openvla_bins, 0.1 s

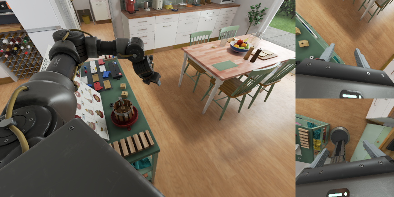R 338 167 174, 0 69 73, 78 45 -43, 110. L 35 -98 765, 29 24 93, 86 36 -36, 63. Base. Head 38 46. Camera 736, 0 -69 -72

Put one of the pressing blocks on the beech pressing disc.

128 128 128 128 128 128 255 113 130 140 126 122 122 146 128 128 128 128 128
